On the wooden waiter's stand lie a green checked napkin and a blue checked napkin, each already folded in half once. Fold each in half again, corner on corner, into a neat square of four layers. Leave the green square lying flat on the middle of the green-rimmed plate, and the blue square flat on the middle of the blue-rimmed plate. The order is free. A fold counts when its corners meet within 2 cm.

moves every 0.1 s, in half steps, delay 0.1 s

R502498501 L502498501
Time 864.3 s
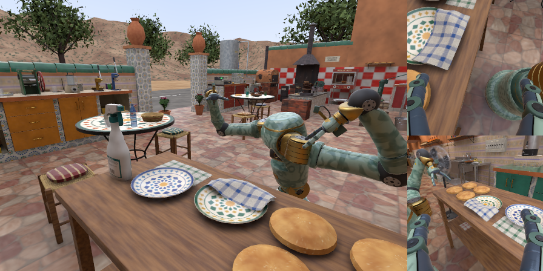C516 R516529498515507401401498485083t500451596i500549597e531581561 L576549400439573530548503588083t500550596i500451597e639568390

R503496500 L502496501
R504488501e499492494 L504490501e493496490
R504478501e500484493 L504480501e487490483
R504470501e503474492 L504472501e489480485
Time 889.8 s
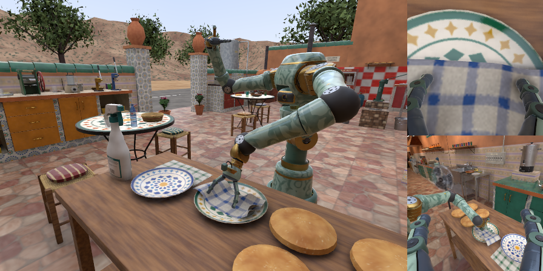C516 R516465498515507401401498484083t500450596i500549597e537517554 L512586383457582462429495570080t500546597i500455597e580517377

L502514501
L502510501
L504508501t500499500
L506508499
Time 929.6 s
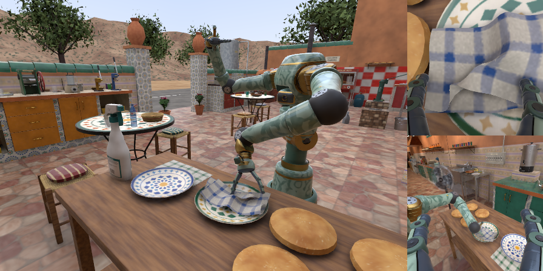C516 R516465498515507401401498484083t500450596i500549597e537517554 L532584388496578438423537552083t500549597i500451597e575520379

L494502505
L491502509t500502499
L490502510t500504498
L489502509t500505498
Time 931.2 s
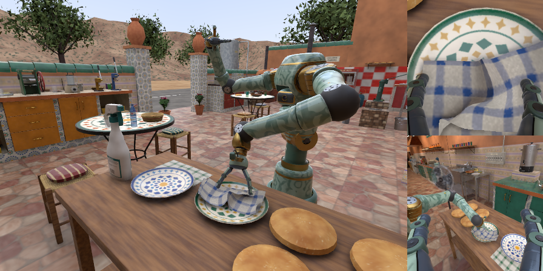C516 R516465498515507401401498484083t500450596i500549597e537517554 L520579383476582449416508553083t500550596i500451597e581516376

L494498491504498508500
hold
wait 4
L503500502
hold
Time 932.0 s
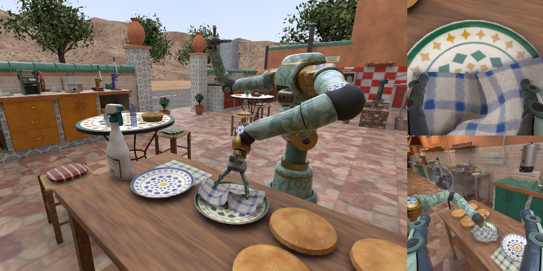C516 R516465498515507401401498484083t500450596i500549597e537517554 L518579381470582451415500552083t500550596i500451597e582516376

hold
hold
L502500514498494503500t500491500i500512500
L503500524495486504500t500488500i500513500e476504510
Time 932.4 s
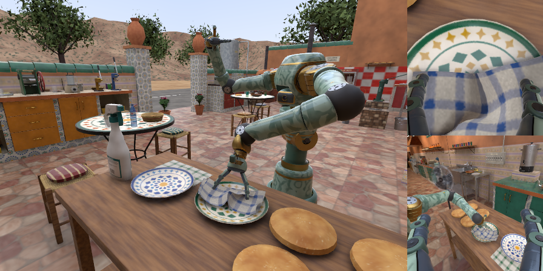C516 R516465498515507401401498484083t500450596i500549597e537517554 L518579381470582451415500552083t500549596i500451597e582516376

L505498528492484504500t500489500e472504512
L505500528492484504500t500497501i500504501
L504506522495486504500t500501500i500501500
L503514517496490502500t500501500
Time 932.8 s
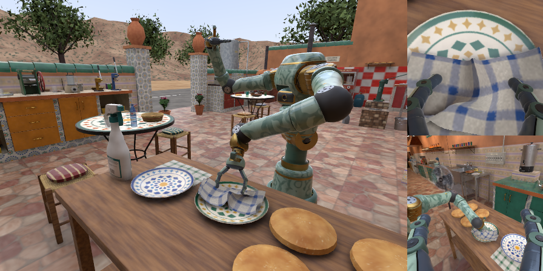C516 R516465498515507401401498484083t500450596i500549597e537517554 L519579387474579444409500542064t500538597i500463597e577517378

L503520510t500499499
L503522502i500503500
L503520500t500492500i500512500
L502516501t500498500i500504500
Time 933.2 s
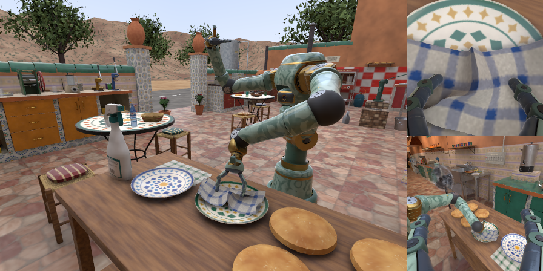C516 R516465498515507401401498484083t500450596i500549597e537517554 L519584388476578442408500539062t500538597i500465597e574520380

L502512501i500497500
L502508501t500499500i500504500
L502504501t500497500i500504500
Lt500496500i500504500
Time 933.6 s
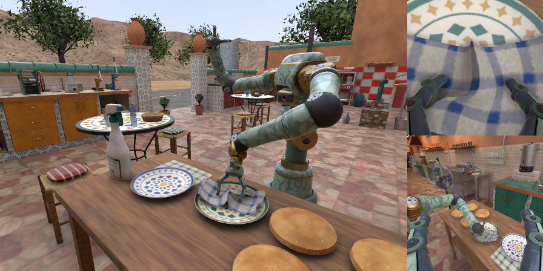C516 R516465498515507401401498484083t500450596i500549597e537517554 L519587388475578442408500539054t500535597i500469597e574522380

L503500500t500495500i500504500
Li500505500
hold
L502498501t500498500i500505500
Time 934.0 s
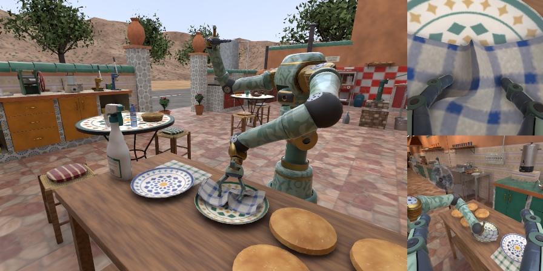C516 R516465498515507401401498484083t500450596i500549597e537517554 L519587388475578442408500539044t500529597i500475597e574522381

Lt500498500i500505500
Lt500497500i500506500
Lt500495500i500506500
Li500506500
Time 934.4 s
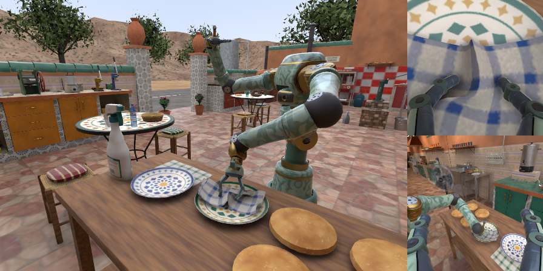C516 R516465498515507401401498484083t500450596i500549597e537517554 L519587388475578442408500539035t500527597i500480597e574522381

Lt500495500i500506500
Lt500495500i500506500
Lt500494500i500506500
Lt500494499i500507499
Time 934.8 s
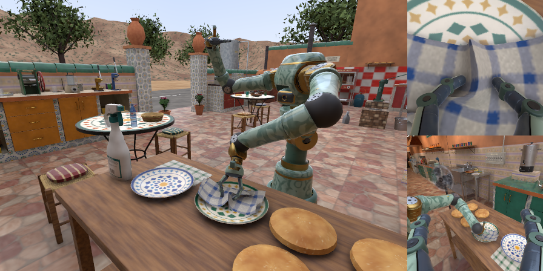C516 R516465498515507401401498484083t500450596i500549597e537517554 L519587388475578442408500539023t500521597i500487597e574522381

Lt500494499i500507499
Lt500494500i500506500
Li500506500
Lt500495500i500506500
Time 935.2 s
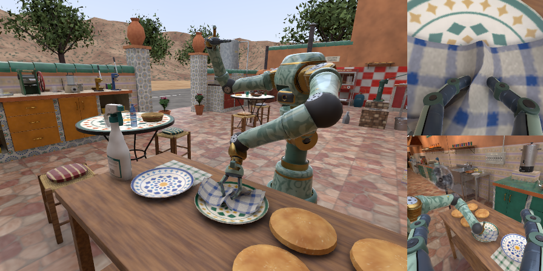C516 R516465498515507401401498484083t500450596i500549597e537517554 L519587388475578442408500539012t500515597i500492598e574522381

Lt500494499i500507499
Lt500494499i500507499
Lt500494500i500507499
Lt500494500
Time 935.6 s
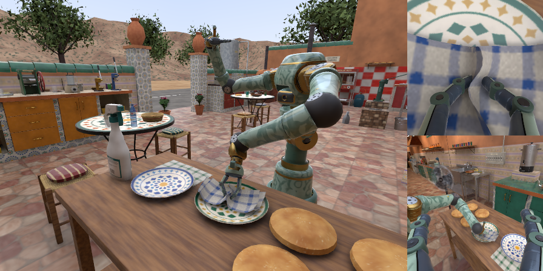C516 R516465498515507401401498484083t500450596i500549597e537517554 L519587388475578442408500539003t500511597i500497598e574522381

Lt500494500
Lt500493499
Lt500492499
Lt500494497i500508496
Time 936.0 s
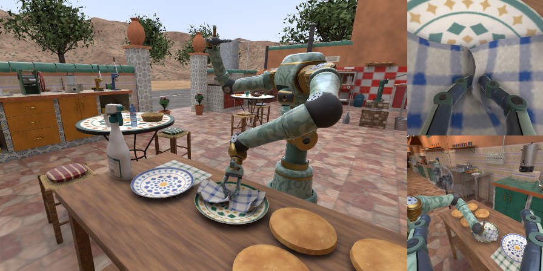C516 R516465498515507401401498484083t500450596i500549597e537517554 L519587388475578442408500539000t500508598i500497599e574522381

Lt500489495i500517492
Lt500485492i500523486
Lt500483491i500525484
hold
hold
